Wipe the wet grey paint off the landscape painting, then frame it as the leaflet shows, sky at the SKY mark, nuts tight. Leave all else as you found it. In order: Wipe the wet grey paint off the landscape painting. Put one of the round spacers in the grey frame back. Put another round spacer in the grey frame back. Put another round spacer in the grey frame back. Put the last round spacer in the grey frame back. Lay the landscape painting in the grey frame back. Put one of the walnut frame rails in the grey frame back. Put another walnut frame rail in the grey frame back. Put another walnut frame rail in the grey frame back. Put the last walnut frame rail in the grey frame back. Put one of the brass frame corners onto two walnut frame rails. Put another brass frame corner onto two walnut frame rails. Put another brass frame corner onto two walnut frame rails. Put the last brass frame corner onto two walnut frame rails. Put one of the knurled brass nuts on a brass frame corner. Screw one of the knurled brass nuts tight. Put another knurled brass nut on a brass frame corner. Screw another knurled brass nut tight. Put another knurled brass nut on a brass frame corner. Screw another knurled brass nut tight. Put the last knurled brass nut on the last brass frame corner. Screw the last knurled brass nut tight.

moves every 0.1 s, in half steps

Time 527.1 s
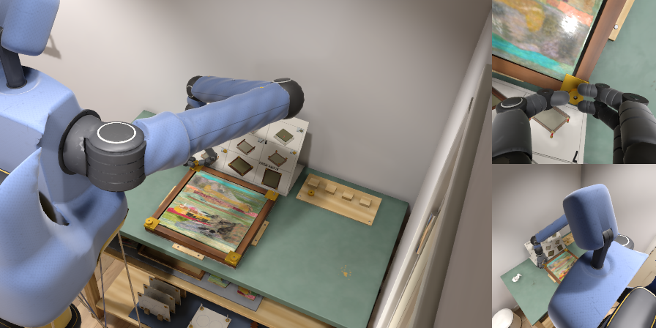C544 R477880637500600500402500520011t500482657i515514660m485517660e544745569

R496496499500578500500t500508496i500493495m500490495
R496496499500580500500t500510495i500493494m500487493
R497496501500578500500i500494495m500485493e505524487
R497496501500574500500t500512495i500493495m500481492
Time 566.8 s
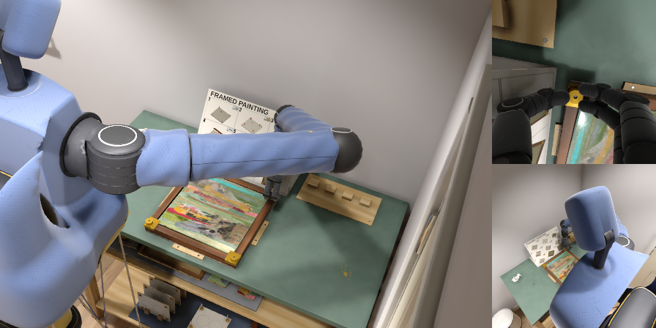C544 R552879601500600499458499409013t500482658i515516660m485518661e576740511

R501498503501602498500e500520489
R499498502501602498500
R499498502501604498500
R499498502501602498500
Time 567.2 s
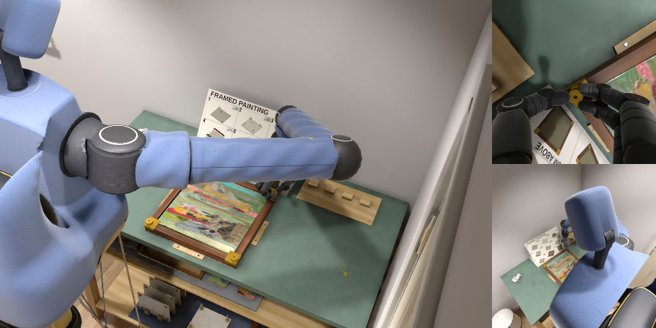C544 R552879600500600500408500462013t500482658i515516660m485518661e576744508

R500498500501602498500e499520491
R500498500501602498500
R500498500500604500500
R500498500500604500500e498516493
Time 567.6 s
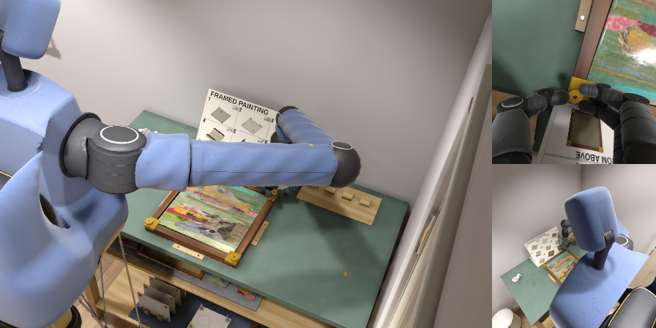C544 R552879600500600500406500534013t500482658i515516660m485518661e576748506

R500498500501602498500
R499498502501602498500
R500498500500602500500
R500498500500602500500
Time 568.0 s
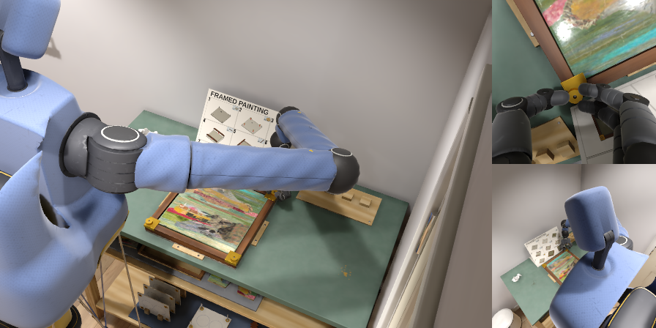C544 R552879600500600500453500588013t500481658i515516660m485517661e576752504

R500498500501602498500e497516497
R500498500501602498500
R498498499500602500500
R498496499500602500500
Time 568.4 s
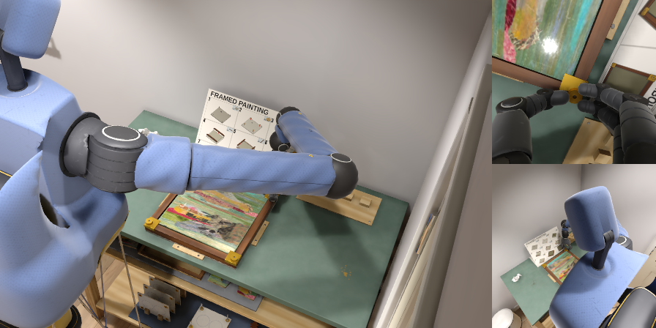C544 R551879600500600500525500597013t500481658i515515660m485517661e575755502

R498496499498602499500e496516501
R498498499500594500500t500503499i500497498m500495497
R497498501500576500500t500501500i500499500m500499500
R498496499500544500500t500499500i500502500m500501500
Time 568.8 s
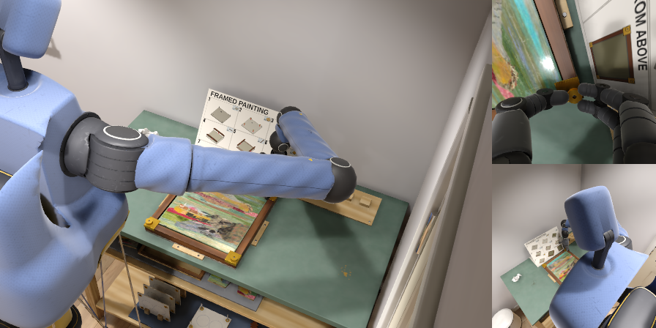C544 R551879600500600500576500565013t500480658i515515660m485517661e575758501

R498498499500500500500t500497500i500503500m500503500
R499498497500458500500t500496500i500505500m500504500e502490505
R499498497500426500500t500496500i500505500m500505500
R499496497500408500500
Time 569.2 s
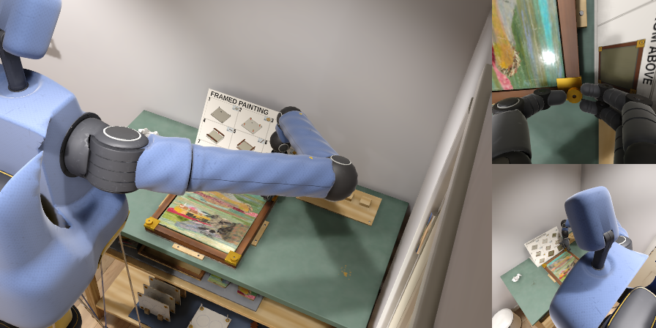C544 R552880600500600500549500587022t500476658i515520660m485521661e575757502

R499496497500400500500t500499500i500503500m500503499
R501496498500400500500m500501499e502484507
R500496500500400500500
R499496502500400500500
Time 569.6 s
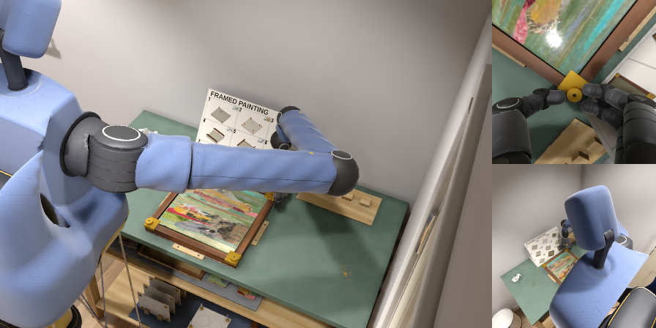C544 R552879600500600500479500598025t500475658i515522660m485523660e576753503

R498498499500400500500e502488505
R500496500500402500500
R500496500500402500500e502480511
R498496499500402500500
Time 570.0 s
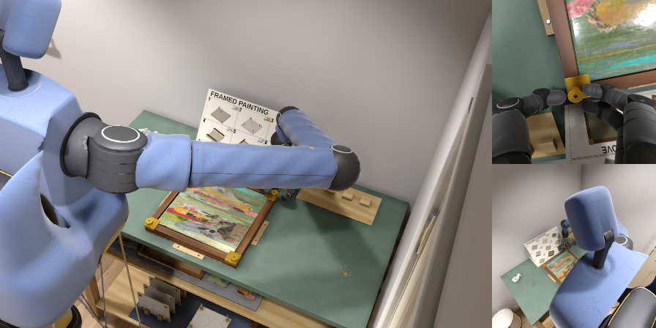C544 R553880600500600500420500560025t500475658i515522660m485523660e576750505

R499494502500400500500
R499496502500400500500
R499496502500400500500e500484511
R497498501500402500500
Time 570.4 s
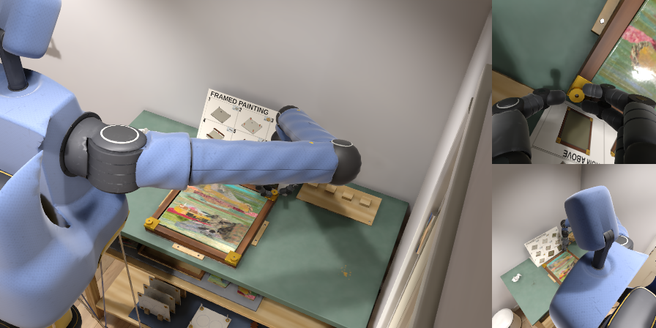C544 R553879601500600500400500491025t500475658i515523660m485523660e576747507

R496496501500400500500
R496496501500400500500e500484511
R496496501500400500500
R497496503500398500500e500482513
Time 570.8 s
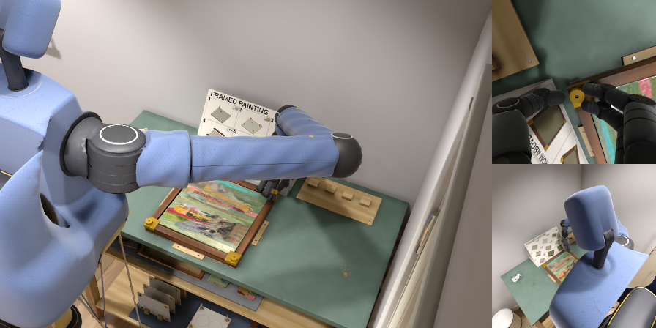C544 R553879601500600500432500427025t500475658i515523660m485523660e576743509

R495498502500398500500
R494496500500396500500e500482513
R494496498499396502500
R496496501499396502500e499478515
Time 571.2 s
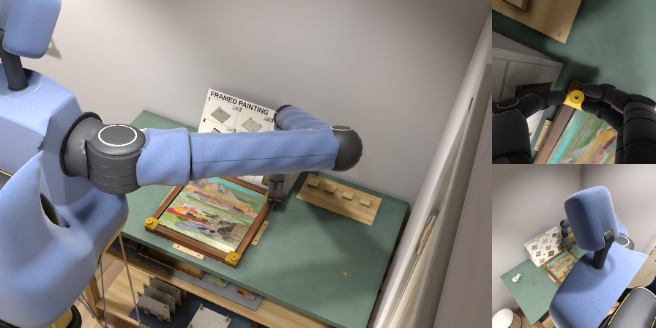C544 R552879602500600500500500400025t500475658i515523660m485523660e576739511

R494496498500396500500
R494496498502396501500
R494496498502396501500e499478515
R497496497500396500500
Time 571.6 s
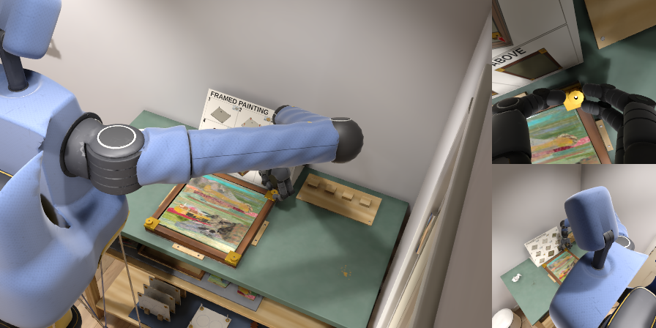C544 R551880601500600500569500428025t500475658i515523660m485523660e576734514

R497496497500398500500
R495496496500404500500t500506501i500494500m500495500
R497496497500424500500
R497496497500446500500m500495500
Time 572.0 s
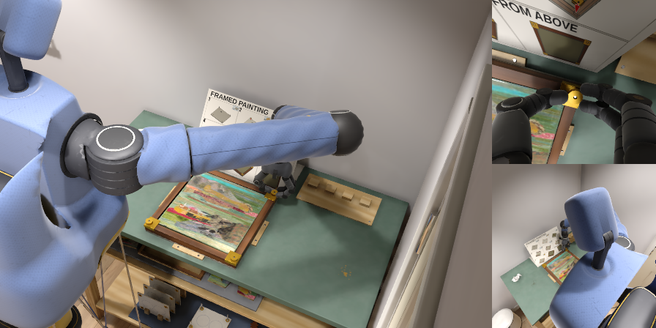C544 R551879601500600500598500481016t500480659i515518661m485519660e576729516

R497498497500472500500t500499500i500494500m500495500
Rm500498500
Rt500501498i500498499m500498499
Rt500505497i500498498m500497498
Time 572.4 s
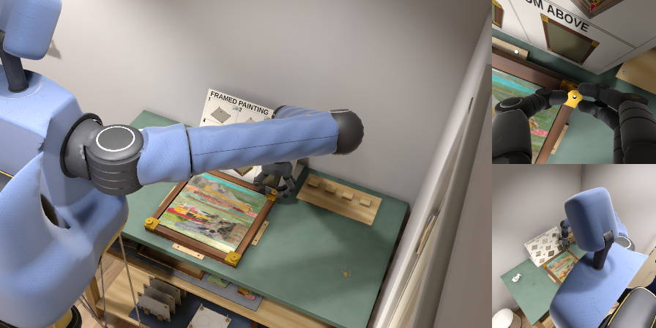C544 R551879601500600500599500489014t500479658i515515661m485517660e576729517

R496498501500508500500t500507496i500496497m500495497
R497496501500526500500t500505498i500497498m500496498e498504506
R497496501500548500500i500496498m500495498
R497496501500574500500t500505499i500495498m500494498
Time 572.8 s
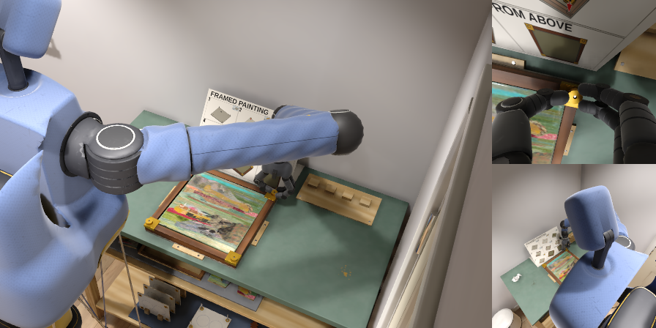C544 R551879601500600500594500466013t500481658i515515660m485518660e576729517

R499498502501594498500t500506498i500495497m500493497
R499498502501604498500i500494497
R499498502500604500500m500492496e500524494
R499498502500604500500
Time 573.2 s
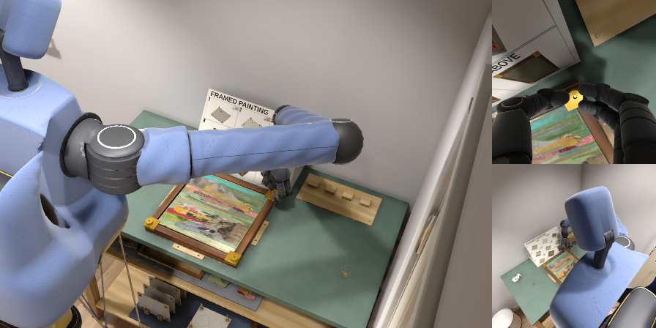C544 R552879601500600500547500411013t500481658i515515660m485518661e576734514

R499498502500604500500
R499498502501604498500
R499498502501606498500
R499498502500606500500e498522493
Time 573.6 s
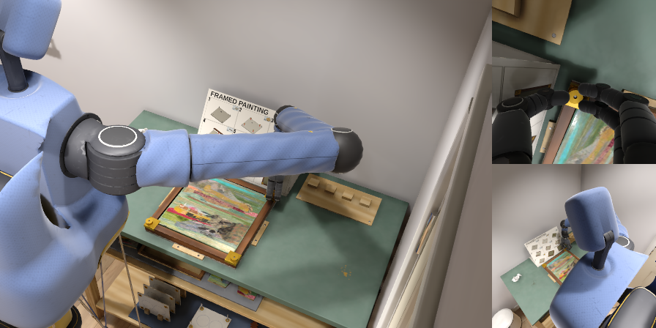C544 R552879601500600500473500404013t500482658i515516661m485518661e577739511

R499498502500604500500
R501498503500604500500
R499498502501602498500
R500498500501602498500e498520493
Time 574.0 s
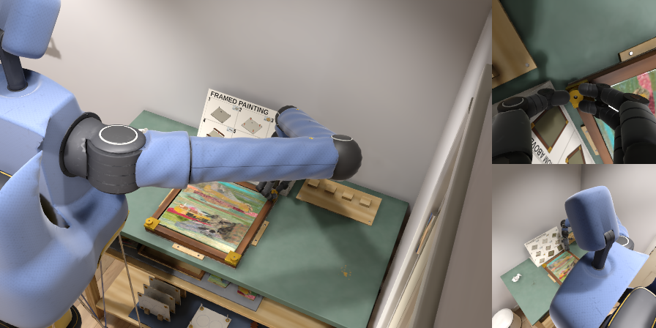C544 R552879601500600500415500448013t500482658i515516661m485519661e577744508

R499498502500600500500
R499498502500600500500
R499498502501600498500
R500498500501600498500e498520495
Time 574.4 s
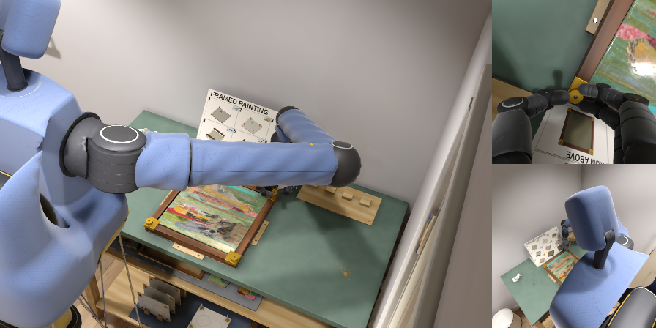C544 R552879600500600500401500517013t500482658i515516661m485518661e576747506

R500498500500602500500
R499498502500602500500
R499498502500600500500t500504499i500493496m500491495e497518497
R499498502501600498500
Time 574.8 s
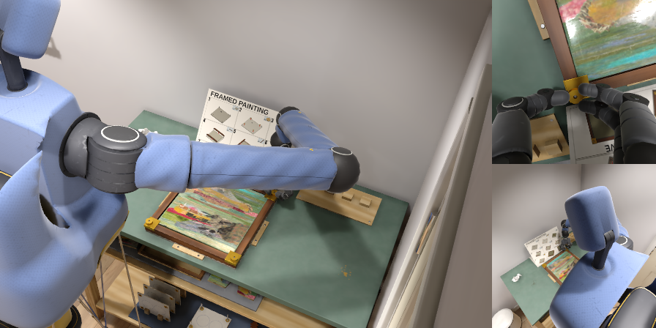C544 R552879600500600500437500578013t500482658i515516660m485518661e576751504

R499498502499600497500
R500498500500600500500e497518497
R500498500500600500500
R500498500500602500500
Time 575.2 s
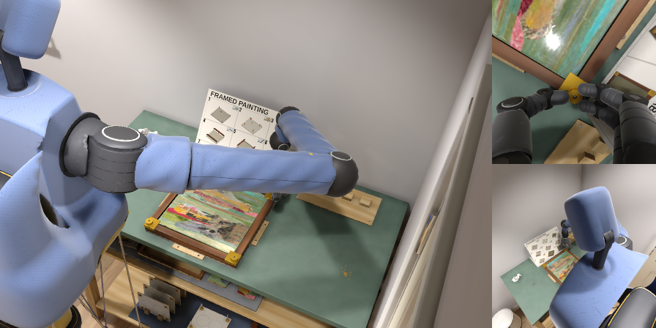C544 R551879600500600500505500600013t500481658i515515660m485518660e576754503

R500498500500602500500e496520494
R500498500501600498500
R498498499501596498500
R498500499500580500500e497514497
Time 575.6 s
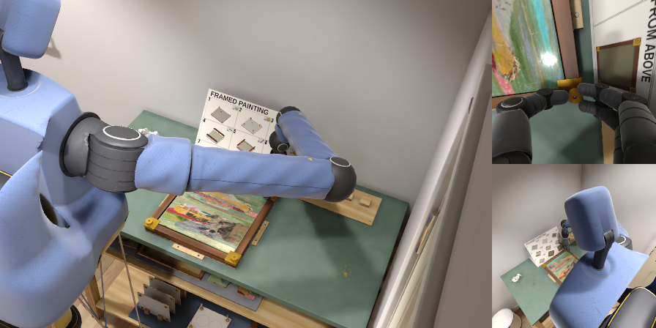C544 R551879600500600500567500574013t500480659i515513660m485519660e575758502

R501500498500558500500
R499500497500530500500t500506498i500498499
R499500496
R499500496500502500500
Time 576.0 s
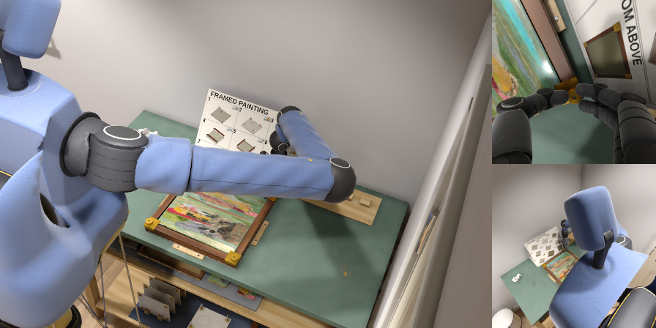C544 R551879601500600500580500560012t500480659i515511658m485519660e575759501

hold
Rt500505498m500493496
Rt500501499m500498499
Rt500499500i500501500m500501500
Rt500497500i500503500m500502500
Rt500496500i500504500m500504500
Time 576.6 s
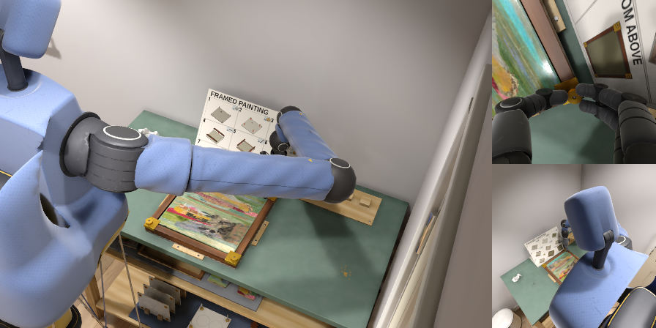C544 R551879601500600500580500560015t500478659i515512657m485520660e575759501

Rt500495500i500505500m500505500
R499500496t500497500i500506501
Ri500506502m500501500
Ri500505502
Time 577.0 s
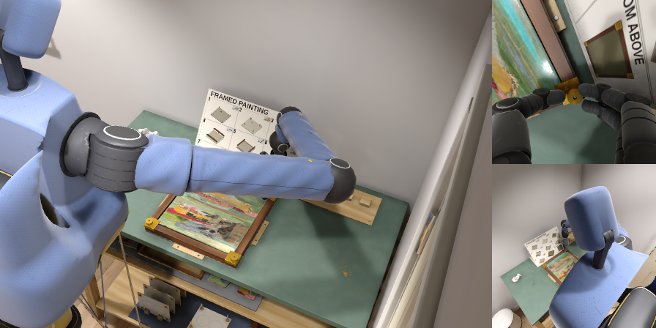C544 R551880601500600500580500560023t500475659i515516657m485524661e575759501

Ri500504502
R499498497500496500500i500505501
R498496499500482500500t500501500i500503501
R498496499501464498500m500499500
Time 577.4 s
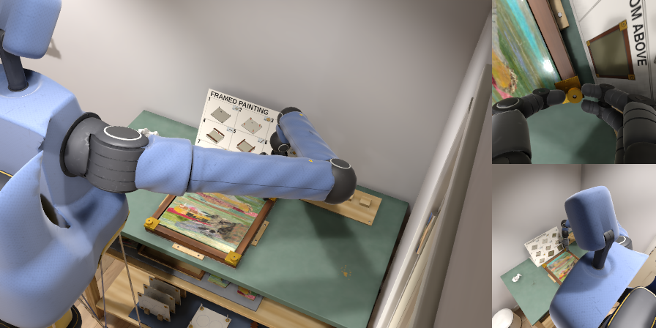C544 R552880600500600500575500566025t500475659i515521659m485523660e575759501

R498496499501438498500i500501501e502488507
R499496497500418500500i500501501
R499496497500408500500
R499496497500406500500
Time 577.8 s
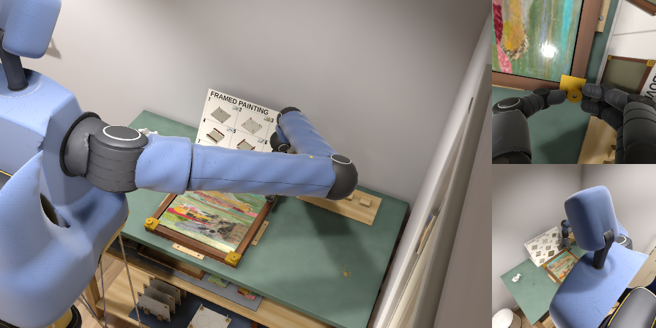C544 R552880600500600500525500597024t500476659i515522660m485523660e575756502

R499496497500408500500e503482510
R501496498500414500500
R500496500500432500500
R498498499500452500500t500506500i500495500m500495500
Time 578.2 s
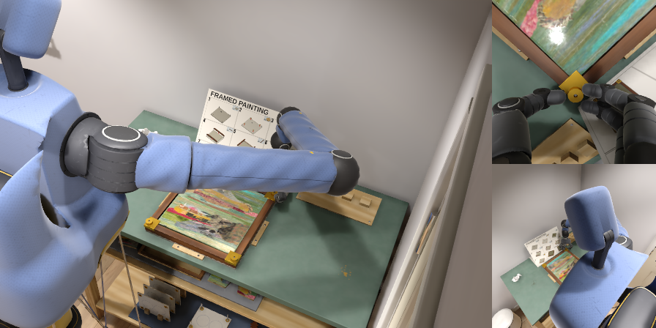C544 R552880600500600500470500595024t500476659i515522660m485522660e576753503

R498496499500476500500
R498496499i500495500m500495500
Rt500500499i500501500m500495500
Rt500498499i500500499m500495499
Rm500495499
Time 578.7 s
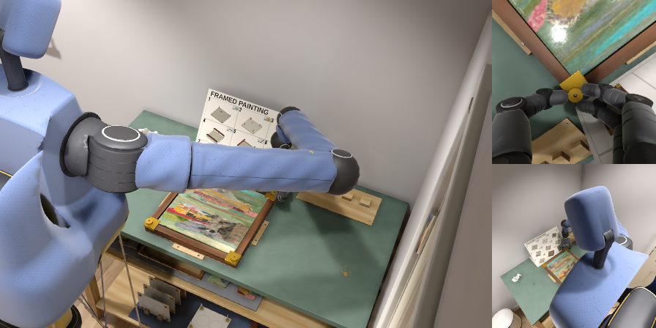C544 R552880600500600500464500593016t500479658i515520660m485516660e576752503

Rt500503498i500496498m500497498
Rt500508497i500493497m500495497
Rt500511495i500490496m500492495
Rt500512494i500489495m500490494
R496496499500502500500i500488495m500489494
R496496499500516500500t500512493i500487494
R496498499501530498500m500488493
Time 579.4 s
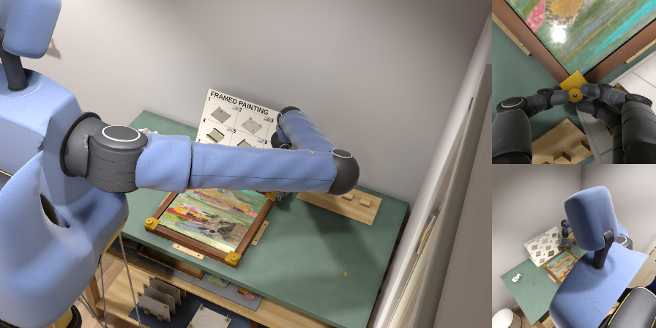C544 R552880600499600500468500595014t500481658i515519660m485516660e576753503

R496498499501548498500
R496498499500560500500
R496498499500570500500e498510499
R496498499498578499500
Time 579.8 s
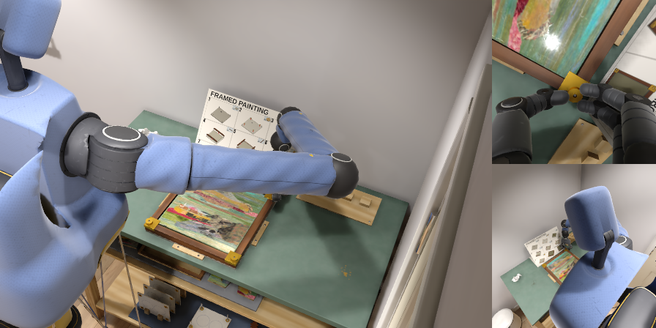C544 R552880600500600500507500600014t500481658i515518660m485516661e576755502

R496498499498580499500
R496498501501580498500
R498498499501576498500
R501498498500568500500i500492494m500483491
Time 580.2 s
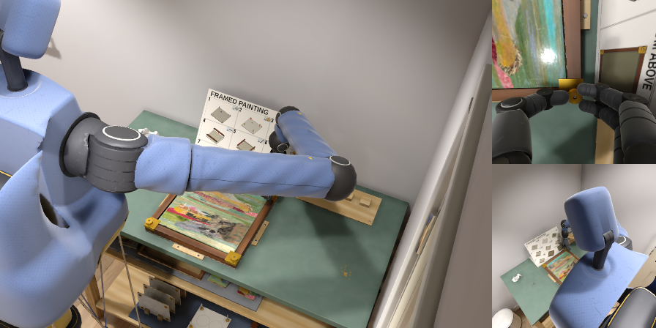C544 R551879600500600500558500581012t500481657i515513659m485519661e575758502

R501498498500556500500t500513494i500494496m500482491e498506499
R501498498500542500500
R501498498500524500500
R503500497500510500500m500480489
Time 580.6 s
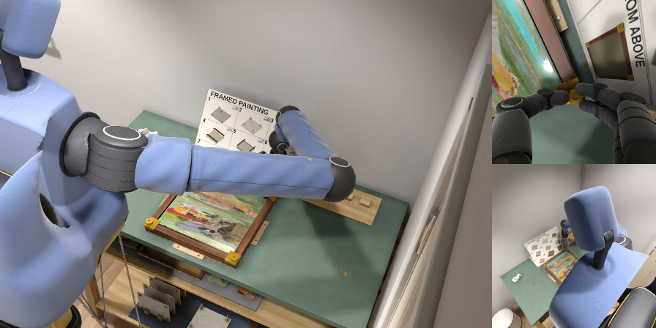C544 R551879601500600500579500561011t500482657i515511659m485520662e575758502

R503500497
hold
Rt500509496i500498498m500485493
Rt500503499i500499499m500495498
Rt500499500i500501500m500501500
Rt500497500i500503500m500502500
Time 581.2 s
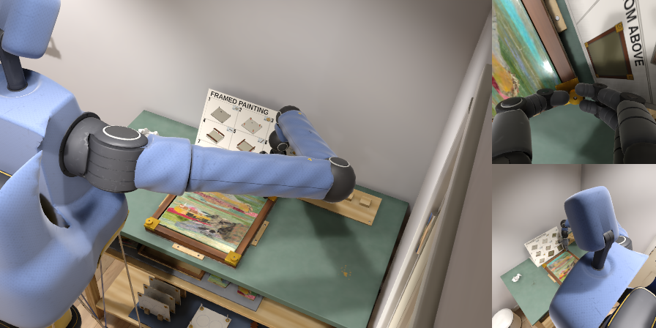C544 R551879601500600500580500560012t500481657i515511659m485520662e575759502

Rt500496500i500505500m500504500
Rt500495501i500508501m500505500
Rt500489502i500515501m500508499
Rt500492501i500518502
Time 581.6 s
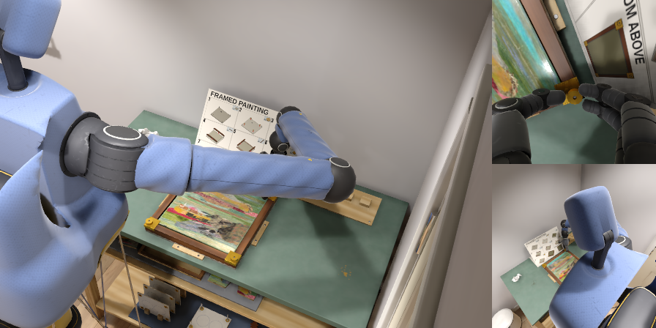C544 R551880600500600500580500560028t500473658i515520659m485527662e575759502

Rt500495501i500515502m500504499
Ri500507501m500501499
Ri500501501
hold
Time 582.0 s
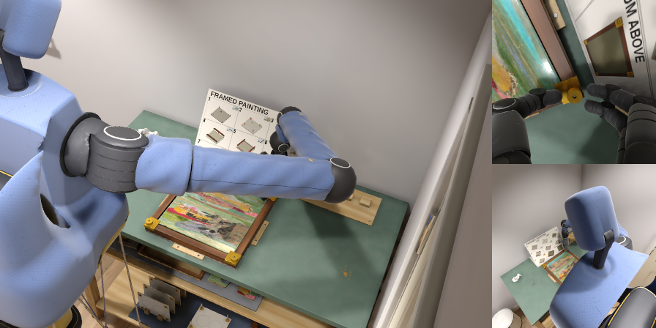C544 R552880600500600500580500560036t500470659i515529660m485529661e575759502

hold
R498490499
R498484499
R496476499
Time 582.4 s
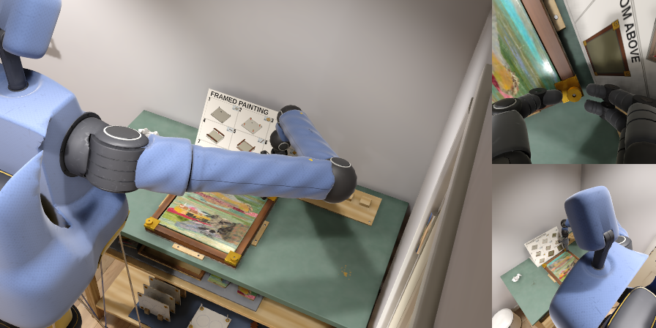C544 R552878600500600500580500560036t500470659i515528660m485529660e575758501

R496472499
R496472499
R496476499
R497484501
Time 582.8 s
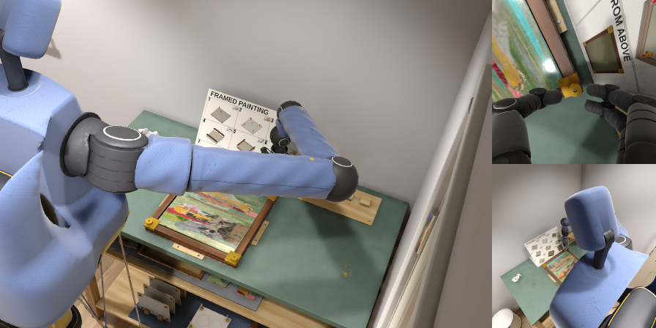C544 R551874600500600500580500560036t500470659i515528660m485529660e575756501

hold
hold
hold
R497476497t500495500i500505500m500505500
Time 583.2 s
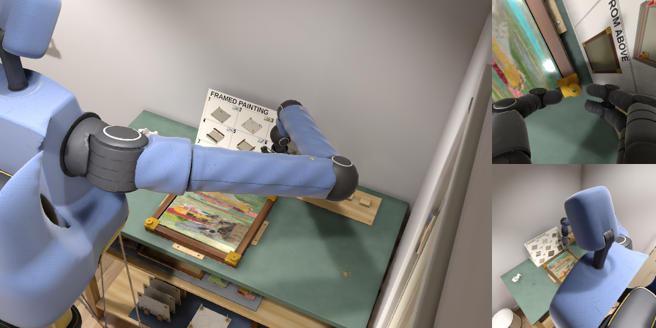C544 R551873600500600500580500560036t500470659i515528660m485529660e575756501

R493454495500498500500t500496500i500504500m500504500e508464501
R486440491501492498500t500492505i500512509m500511509e513442500
R474438484500484500500t500488514i500513516m500513516e513442494
R459444473500474500500t500483517i500512514m500512514e511444493
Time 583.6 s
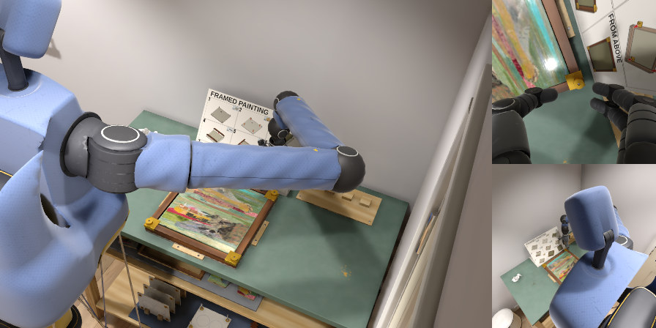C544 R548861598500600501575500566062t500458668i515543672m485543672e578746500

R448450467500466500500e509448493
R445456463498462499500i500506504m500506504e508446496
R443458463497460501500t500497501e506454496
R441458462497460501500t500500499e505462491
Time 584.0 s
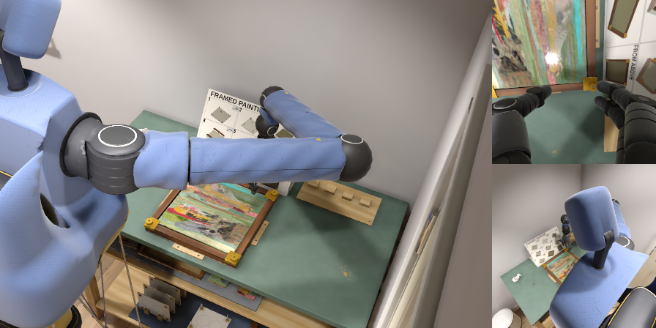C544 R537853590501600501554499584080t500448677i515550678m485550678e580735498

R441458462497462501500t500500499m500501500e505460493
R441458462499462502500e502458494
R441458462499460502500e503450499
R441458462497460501500
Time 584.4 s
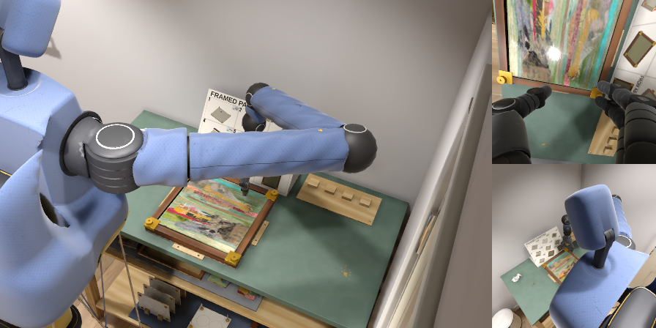C544 R525845582501600501528499596080t500448676i515550678m485550678e580725497

R441458462497460501500
R443454463497462501500
R443460463497462501500
R443458463497462501500e495442513
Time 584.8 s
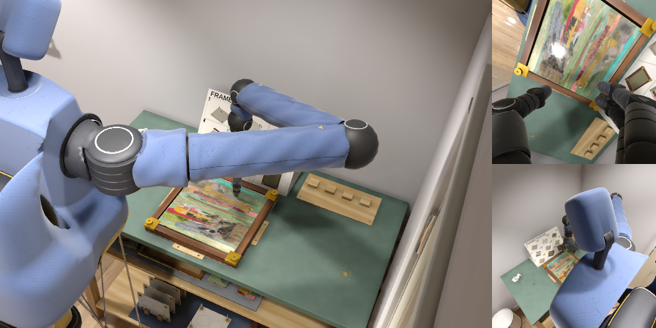C544 R514836574500600500501500600080t500448676i515550678m485551678e580722497

R444460465500462500500e494420517
R447462469500466500500e493436514
R455468471497472501500
R468476478497480501500
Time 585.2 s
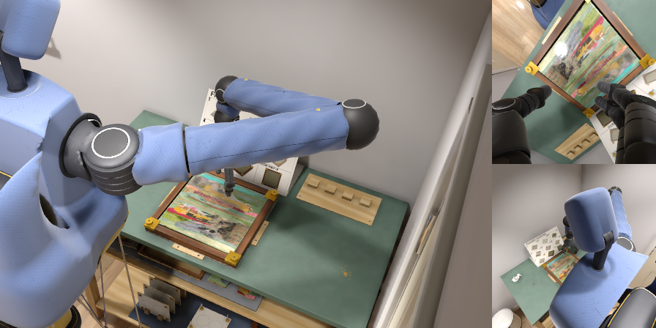C544 R505830568500600500478500598080t500448676i515550678m485551678e579709501

R478482486499486502500
R488490492499492502500
hold
hold
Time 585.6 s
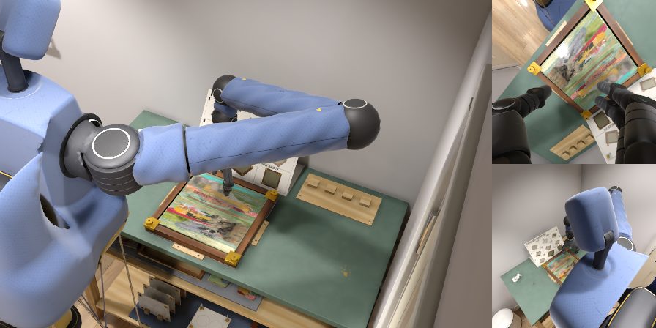C544 R503828567500600500473500596080t500448676i515550678m485551678e579709500

R496498501
hold
hold
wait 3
R494498498
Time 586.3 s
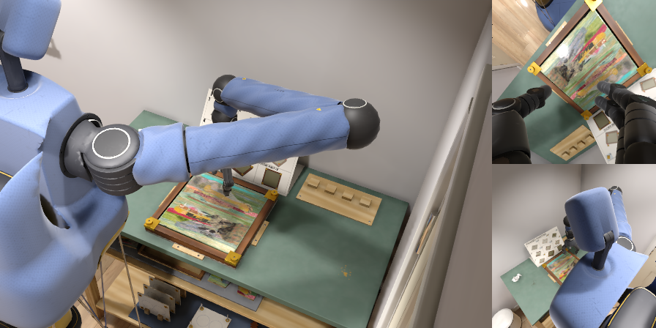C544 R503828567499600500473500596080t500448676i515550678m485551678e579709501

hold
hold
hold
hold
